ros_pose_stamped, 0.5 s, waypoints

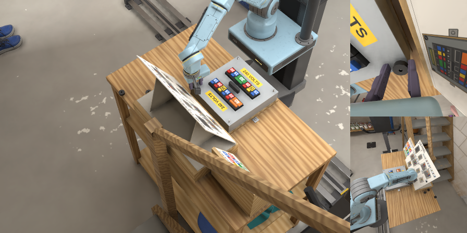R 611 163 83, 1 0 -100, 99 -16 1, 36. Base. Camera 1253 1090 1613, -27 -47 -84, -81 59 -6
pose: {position: {x: 0.6106, y: 0.1626, z: 0.0826}, orientation: {x: 0.761, y: 0.648, z: 0.004, w: 0.004}}
gripper: {position: 0.0361}
base: {forward: 0.0000, left: 0.0000, turn_left: 0.000}

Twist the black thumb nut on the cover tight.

pose: {position: {x: 0.6087, y: 0.1781, z: 0.0829}, orientation: {x: 0.340, y: 0.940, z: 0.002, w: 0.005}}
base: {forward: 0.0000, left: 0.0001, turn_left: 0.000}
